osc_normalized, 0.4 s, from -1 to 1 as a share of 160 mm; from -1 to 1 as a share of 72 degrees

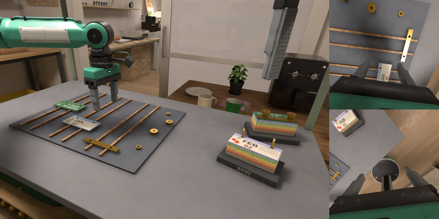R 497 -59 334, 0 0 -100, 0 -100 0, 110. L 423 476 119, 0 0 -100, -85 -52 0, 72. Base. Camera 269 -131 387, 48 76 -43, 86 -51 4

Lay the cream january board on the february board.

[0.000, 0.000, 0.000, 0.000, 0.000, 0.000, -1.00, -0.355, 0.412, -0.265, -0.001, 0.000, 0.022, -0.31, 0.000, 0.000, 0.000]
